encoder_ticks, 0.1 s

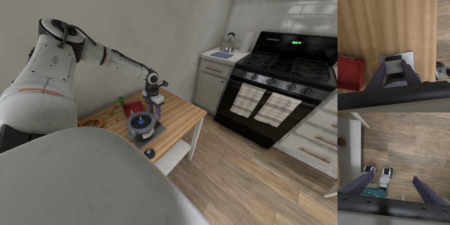R joints 139 52 -103 121 -51 97 -112, 312 -203 355, 0 0 -100, 0 -100 0, 128. L joints -48 119 16 93 110 -56 14, 428 475 78, 1 1 -100, 1 -100 -1, 50. Torso joints 366. Base. Head 45 42. Camera 129 59 562, 53 52 -67, 71 -71 0
3631,2638,875,3428,1466,3153,778,128,1502,3397,2235,3107,3300,1415,2204,50,366,0,0,2048,2558,2525

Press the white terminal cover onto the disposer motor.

3630,2638,875,3428,1466,3153,778,128,1486,3395,2234,3109,3292,1435,2209,40,366,0,0,2048,2558,2525
